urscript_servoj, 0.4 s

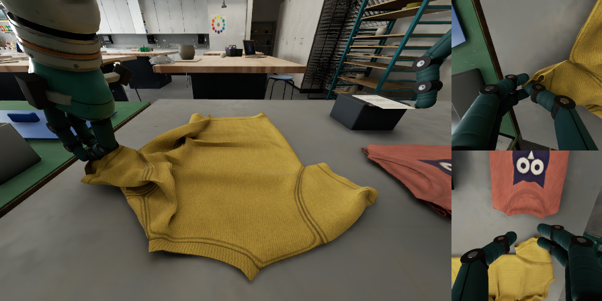R joints 84 89 -62 123 99 -87 -131, 391 -296 138, -4 -1 -100, -99 -12 4, 30, tips 0 -24 146, 12 24 147, -12 23 146. L joints 114 58 -109 126 -102 81 -16, 400 226 53, 13 38 -91, -29 -87 -40, 0, tips 0 4 145, 12 -5 148, -12 -1 145. Torso joints 442. Base. Head 0 35. Camera 192 0 198, 82 0 -57, 0 -100 0
servoj([1.4701, 1.5497, -1.0837, 2.1554, 1.7195, -1.5249, -2.2904]) # right
rq_move(194) # right
set_thumb([0.000, -0.024, 0.146]) # right
set_index([0.012, 0.024, 0.147]) # right
set_middle([-0.012, 0.023, 0.146]) # right
servoj([1.9876, 1.0198, -1.9064, 2.1987, -1.7813, 1.4217, -0.2830]) # left
rq_move(255) # left
set_thumb([0.000, 0.004, 0.145]) # left
set_index([0.012, -0.005, 0.148]) # left
set_middle([-0.012, -0.001, 0.145]) # left
set_torso([0.442])
set_base([0.000, 0.000, 0.0000])
set_head([0.0007, 0.6106])

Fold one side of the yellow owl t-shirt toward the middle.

servoj([1.5127, 1.4591, -1.1165, 2.2532, 1.6723, -1.5063, -2.0796]) # right
set_index([0.012, 0.024, 0.146]) # right
servoj([1.9824, 1.0109, -1.9174, 2.1993, -1.8044, 1.4252, -0.2998]) # left
set_thumb([0.000, -0.024, 0.127]) # left
set_index([0.012, 0.020, 0.134]) # left
set_middle([-0.012, 0.016, 0.135]) # left
set_base([0.000, 0.000, 0.0001])
